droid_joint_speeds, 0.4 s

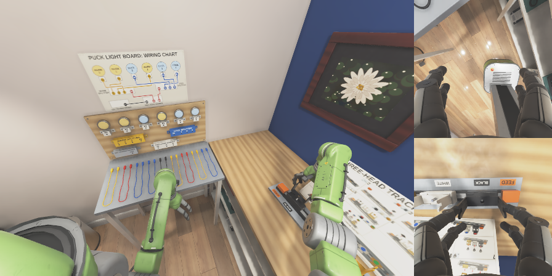R joints 20 32 31 50 121 147 67, 601 -382 152, 0 0 -100, 83 56 0, 79, tips 18 -48 146, 18 46 147, -18 41 146, -18 -41 146. L joints 8 -31 57 89 66 -155 147, 390 243 78, 0 0 -100, 0 -100 0, 126, tips 18 74 147, 18 -74 147, -18 -74 147, -18 74 147. Torso joints 764. Base. Camera 118 18 783, 77 17 -62, 22 -98 0

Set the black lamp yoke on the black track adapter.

[0.00, 0.00, -0.08, 0.03, 0.05, -0.08, 0.06, 0.50, 0.000, 0.000, 0.000, 0.000, 0.000, 0.000, 0.000, 0.000, 0.000, 0.000, 0.000, 0.000, 0.00, 0.00, 0.00, 0.00, 0.00, 0.00, 0.00, 0.00, 0.000, 0.000, 0.000, 0.000, 0.000, 0.000, 0.000, 0.000, 0.000, 0.000, 0.000, 0.000, 0.000, 0.000, 0.000, 0.000]
